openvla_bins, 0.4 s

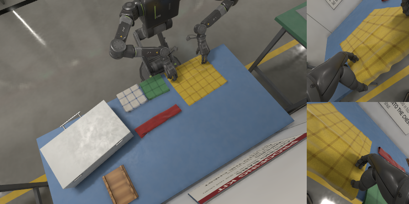R 140 -200 1321, 4 35 94, 55 78 -31, 46, tips 15 16 124, 24 78 125, 6 78 125, -10 40 66, -22 39 60. L 370 -350 1368, 6 38 92, -38 -84 37, 86, tips 15 4 124, 24 -97 125, 7 -98 125, -10 -40 66, -21 -39 60. Base. Camera 2019, -6 -38 -92

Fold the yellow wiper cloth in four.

128 127 126 126 129 128 124 128 128 128 128 128 128 129 128 128 128 128 128 128 128 128 128 128 126 128 128 128 225 128 126 128 128 130 128 128 129 128 128 128 128 128 128 128 128 128 128
